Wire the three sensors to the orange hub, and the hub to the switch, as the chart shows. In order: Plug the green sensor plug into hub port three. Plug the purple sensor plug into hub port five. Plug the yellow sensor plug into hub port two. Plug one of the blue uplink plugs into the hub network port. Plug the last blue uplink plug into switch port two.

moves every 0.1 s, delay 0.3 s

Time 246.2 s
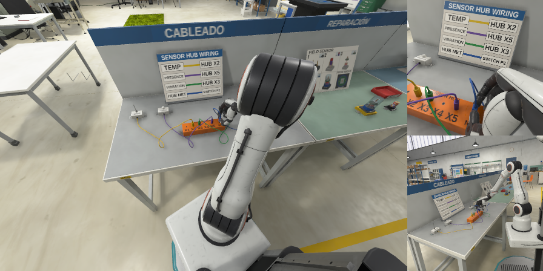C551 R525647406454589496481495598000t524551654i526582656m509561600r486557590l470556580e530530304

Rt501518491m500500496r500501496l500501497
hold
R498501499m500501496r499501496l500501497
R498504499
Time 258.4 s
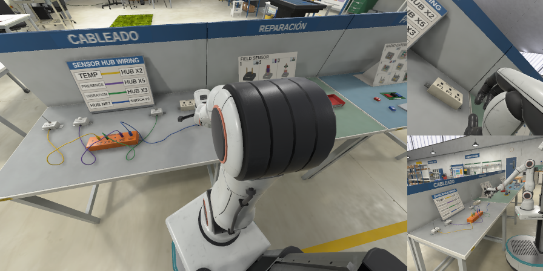C551 R497632417509586550487451586012t525543654i525590657m509562605r486557594l470556584e517525280

R497514490494501475500
R498513491492501475500
R498513494491502476500
R496512499490502477500
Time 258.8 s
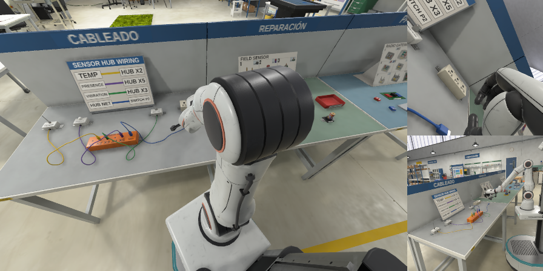C551 R496638413538580546473461588012t525543654i525590657m509562605r486557594l470556584e514526287

R496510502489502480500
R496507502491502484500
R497505501493502489500
R499504501495502493500
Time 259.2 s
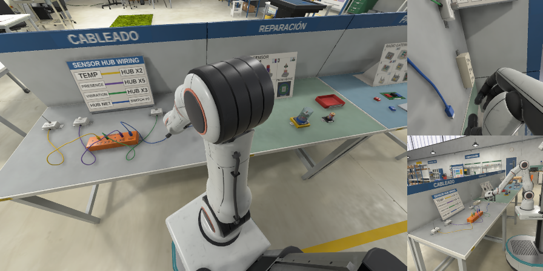C551 R496643411566567535466485593012t525543654i525590657m509562605r486557594l470556584e506528297

R500501500497501496500
hold
hold
hold
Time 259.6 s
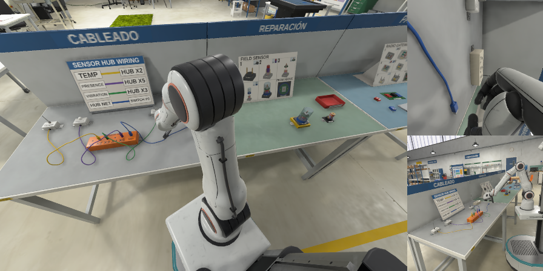C551 R496645411577559526468500595012t525543654i525590657m509562605r486557594l470556584e501530303

R501500500
hold
R501502499
R501507499
R501513498
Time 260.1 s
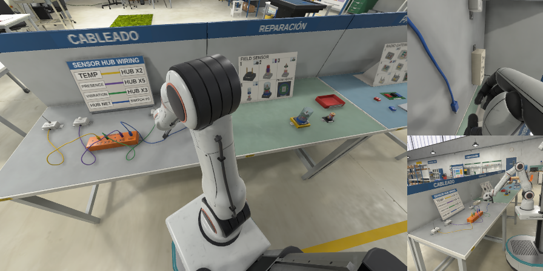C551 R496645411577559526468500595012t525543654i525590657m509562605r486557594l470556584e501530303

R502518498500500501500
R502518498
R501516499
R501512499500499500500
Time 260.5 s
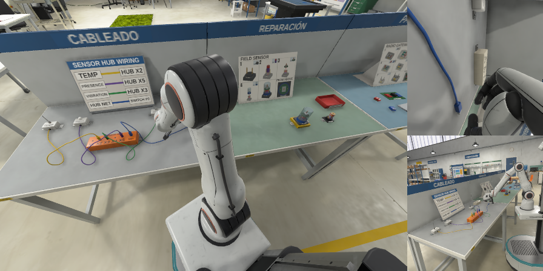C551 R496649410577559526468500595012t525543654i525590657m509562605r486557594l470556584e500532306

R501507499
R501503499
hold
hold
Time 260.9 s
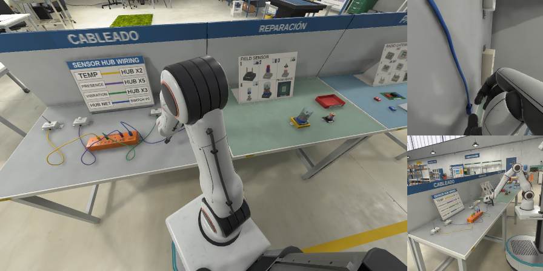C551 R496656410576559526467500595012t525543654i525590657m509562605r486557594l470556584e497533309

hold
R501500500
R501502500
R501504500
R501504500
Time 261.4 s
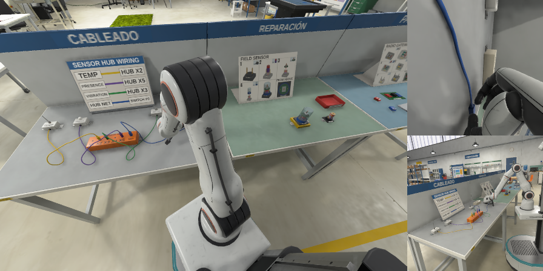C551 R496657410576559526467500594012t525543654i525590657m509562605r486557594l470556584e497534309

R501503499
R501504499
hold
Rt501500501
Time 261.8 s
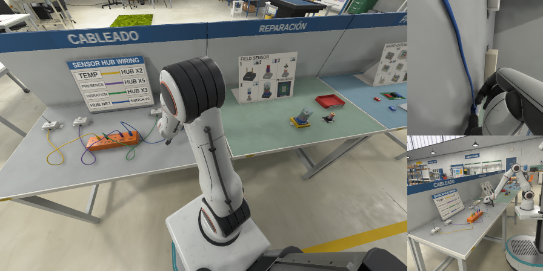C551 R496658410576559526467500594012t524543654i525590656m509562605r486557594l470556584e497534311

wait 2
Rt501504501i500495501
hold
Rt501504500
Rt501503500i501494500
Rt501503500
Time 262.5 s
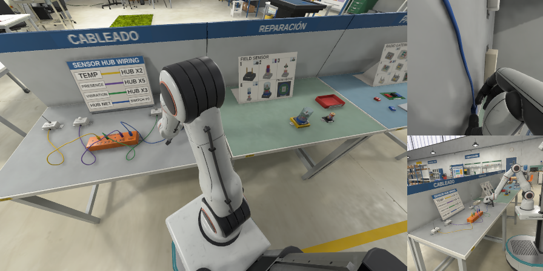C551 R496658411576559527467499594010t523545655i525589657m509562605r486557594l470556584e497534311

Ri501494499
Rt501503500i501493499
Rt501503500
Rt501503500
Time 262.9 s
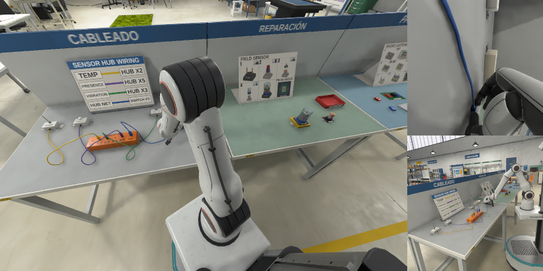C551 R496658411576559527467499594004t524548655i525586658m509562605r486557594l470556584e497534311

Rt501500499i501497499
Rt501504497i501494496m500500497r500501497l500500497
Rt502508496i502490495m500499495r500500496l501500496
Rt501509496i502489495r500500496l501501496
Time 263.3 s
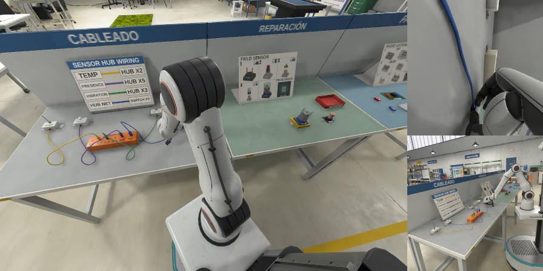C551 R496658411576559527467499594001t524550655i525584658m509562605r486557594l470556584e497534311

Rm500500495r500500496l501501496
Rm500500495r500500496
Rr500501496l501501497
Rm500500496r500501496l500501497
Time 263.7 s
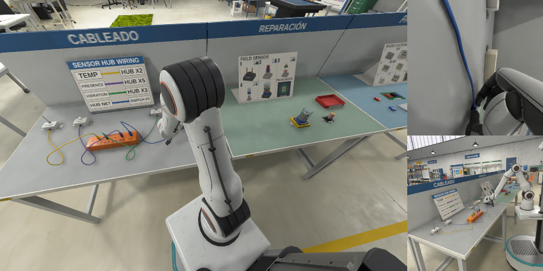C551 R496658411576559527467499594000t524551653i526583656m509561600r486557589l470556580e497534311

R501497499500500500500m500500496r500501496l500501497
R501491498501500501500
R502483498503500502500t501507497i501491496m500501496r500501497l500501497
R502475498505500503500t501504499i501494498r500501497
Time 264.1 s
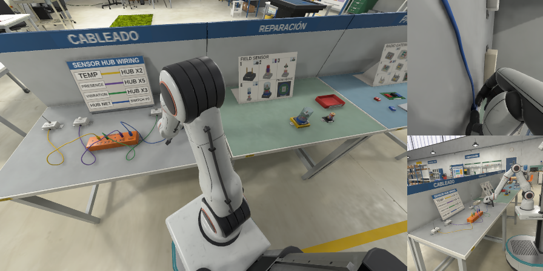C551 R496658411576559527467499594000t524551653i526582656m510561595r486558584l470558576e497534310

R501467498507499504500t501503499i501496498l500501498
R501458499509499506500m500502498r499502498
R501454500512499508500i501495498
R501453502515497511500t501505498i501494497r499502499
